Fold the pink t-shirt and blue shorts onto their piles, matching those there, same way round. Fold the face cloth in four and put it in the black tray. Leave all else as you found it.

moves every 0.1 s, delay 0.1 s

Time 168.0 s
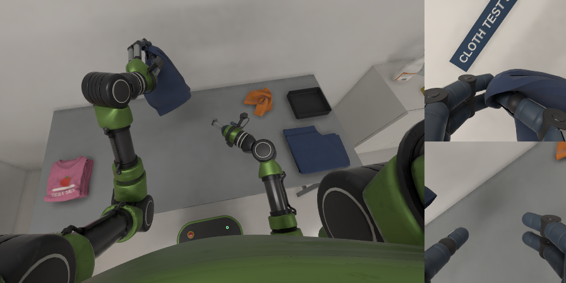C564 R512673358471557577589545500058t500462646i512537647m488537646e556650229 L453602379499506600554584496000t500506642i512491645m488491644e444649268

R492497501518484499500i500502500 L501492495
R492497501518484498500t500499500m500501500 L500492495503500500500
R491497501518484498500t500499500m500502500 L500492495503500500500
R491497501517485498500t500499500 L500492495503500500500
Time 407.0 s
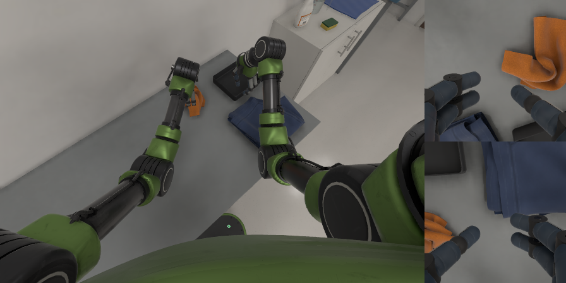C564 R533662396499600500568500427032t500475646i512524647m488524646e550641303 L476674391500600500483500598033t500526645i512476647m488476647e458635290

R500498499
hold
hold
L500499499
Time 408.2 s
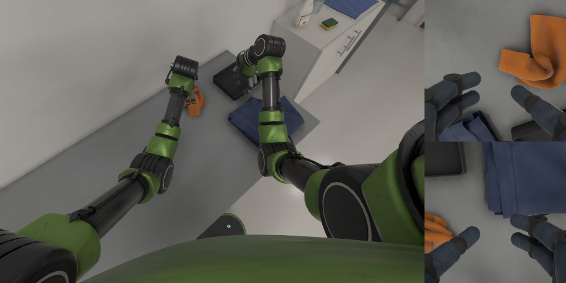C564 R533661397500600500568500427032t500475645i512524647m488524646e549640305 L476674392500600500483500599033t500526645i512476647m488476647e458634292

R499501499 L500501498
R499507499e500507501 L500507498e500506502
R499516499e500516501 L499516499e500515502
R500525499e500524501 L499525499e500522502
R500529499e500526500 L499529499e500525502
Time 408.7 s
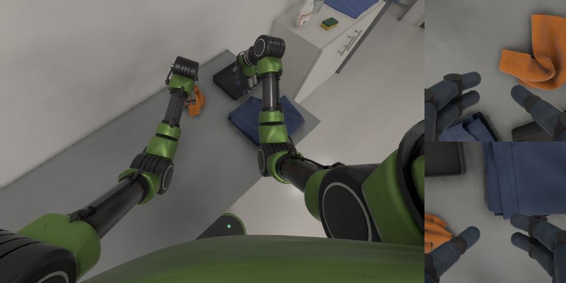C564 R533662397500600500568500427032t500475645i512524647m488524646e549641305 L476675392500600500483500599033t500526645i512476647m488476647e458634292

R500529499e500526500 L500529499e500525501
R499527498e500526500 L500528499e500525502
R499525498e500526501 L499525498e500525502
R499525499e500526501 L499525498e500525502
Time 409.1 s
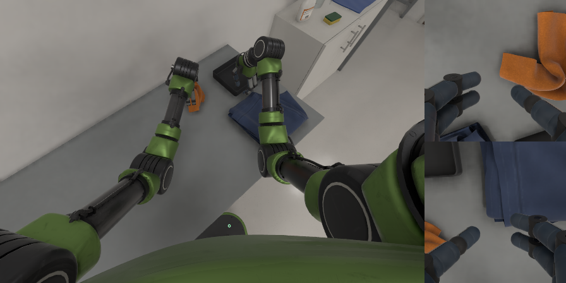C564 R533663397500600500568500427032t500475645i512524647m488524646e549641304 L476676392500600500483500599033t500526645i512476647m488476647e458635292

R499524499e500525502 L499524499e500525502
R500519499e500524504 L499520499e501524503
R500511499e500517504 L500511499e501516503
hold
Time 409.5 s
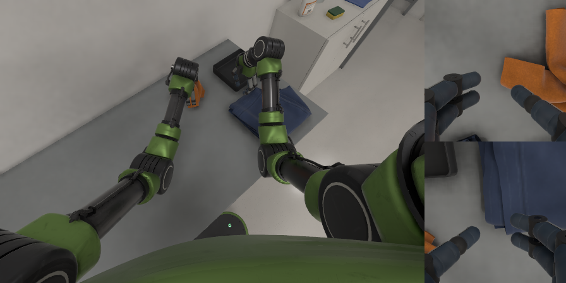C564 R533663397500600500568500427032t500475645i512524647m488524646e549641304 L476675392500600500483500599033t500526645i512476647m488476647e458635292

hold
hold
hold
R499500499 L499500499
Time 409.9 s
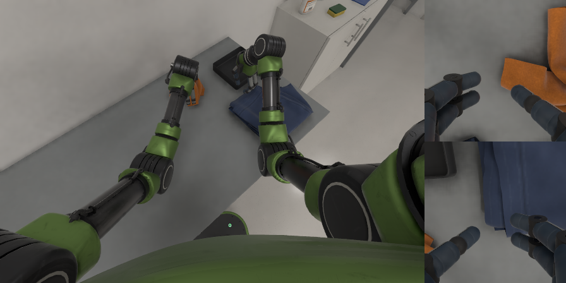C564 R533661397500600500568500427032t500475645i512524647m488524646e549640305 L476674392500600500483500599033t500526645i512476647m488476647e458634292

hold
L499501500
L499503502
L499507504500501500500
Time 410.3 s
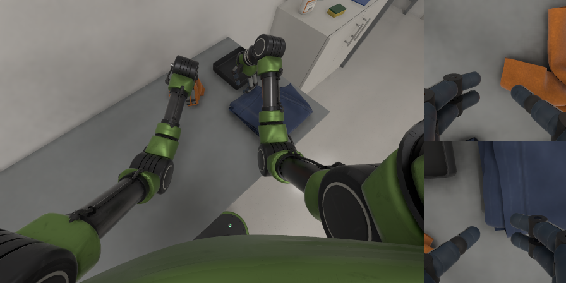C564 R533661397500600500568500427032t500475645i512524647m488524646e549640305 L476674393500600500483500599033t500526645i512476647m488476647e458634292

L499511507
L498515508501501501500
L498518509
L498520508502501501500
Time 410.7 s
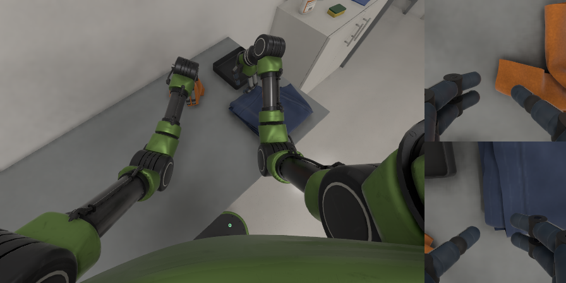C564 R533661397500600500568500427032t500475645i512524647m488524646e549640305 L476678395500600500484500599033t500526645i512476647m488476647e458633294

L499520506
L499521504502501500500
L499520502
L499518501502500500500
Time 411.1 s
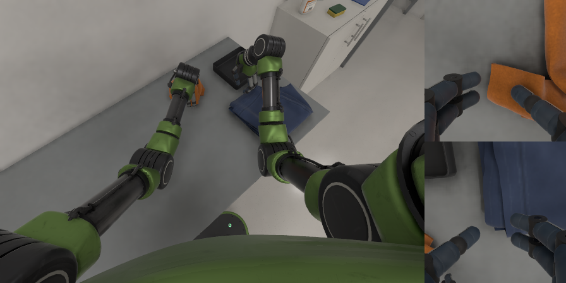C564 R533661397500600500568500427032t500475645i512524647m488524646e549640305 L476686398499600502485498599033t500526645i512476647m488476647e458632295

L499514500
L499510499
hold
hold
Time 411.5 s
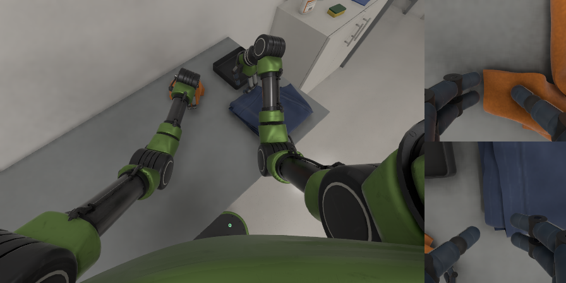C564 R533661397500600500568500427032t500475645i512524647m488524646e549640305 L476691398499600503485497599033t500526645i512476647m488476647e458632295

hold
Lt500499501
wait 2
L500501499
hold
L500502499
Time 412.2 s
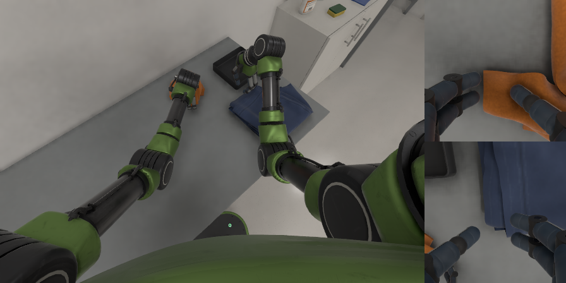C564 R533662397500600500568500427032t500475645i512524647m488524646e549640305 L476691398499600503485497599032t500525646i512476647m488476647e458633295

hold
Lt500500499
hold
L499502498t500501500
Lt500501500
hold
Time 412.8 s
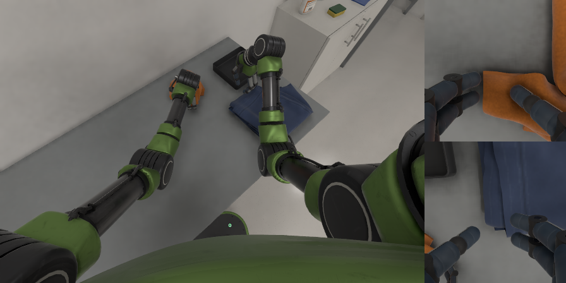C564 R533662397500600500568500427032t500475645i512524647m488524646e549640305 L476692398499600504485496599032t500525645i512476647m488476647e458632295

L499502498t500498500i500502500m500503499
Lt500492498i500506498m500508498
L499502497t500499501i500502500m500503500
Lt500496499i500504499m500503499
L500501496t500487495i500511497m500510497
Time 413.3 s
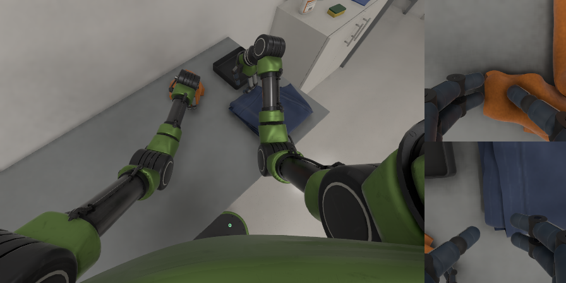C564 R533662397500600500568500427032t500475645i512524647m488524646e549640305 L476692398499600504485496599025t500522645i512480646m488481646e458633294

L500502496t500476489i500519493m500519493
L500502496t500477489i500519493m500519493
L500501497t500485494m500513495
L500501497i500510497m500513496
